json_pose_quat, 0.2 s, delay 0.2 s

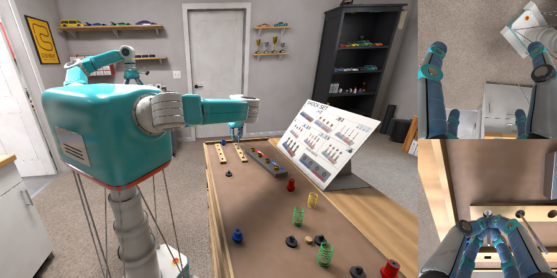R 573 -236 918, 0 0 -100, -99 11 0, 2, tips 0 -6 124, 8 0 124, 0 9 124, -7 0 124. L 368 328 1179, -1 0 -100, 0 -100 0, 126, tips 0 73 123, 73 0 123, 0 -73 123, -73 0 123. Base. Camera -344 -677 1327, 77 52 -37, 55 -83 -4
{"right": {"position": [0.573, -0.236, 0.918], "rotation": [0.002, 0.669, -0.744, 0.001], "gripper": 0.002, "thumb": [0.000, -0.006, 0.124], "index": [0.008, 0.000, 0.124], "middle": [0.000, 0.009, 0.124], "ring": [-0.007, 0.000, 0.124]}, "left": {"position": [0.368, 0.328, 1.179], "rotation": [0.001, 1.000, 0.000, -0.006], "gripper": 0.126, "thumb": [0.000, 0.073, 0.123], "index": [0.073, 0.000, 0.123], "middle": [0.000, -0.073, 0.123], "ring": [-0.073, 0.000, 0.123]}, "base": [0.000, 0.000, 0.000]}

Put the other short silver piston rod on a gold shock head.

{"right": {"position": [0.564, -0.251, 0.973], "rotation": [0.002, 0.678, -0.735, 0.001], "gripper": 0.000, "thumb": [0.000, 0.007, 0.116], "index": [-0.011, 0.000, 0.112], "middle": [0.000, -0.010, 0.112], "ring": [0.012, 0.000, 0.112]}}
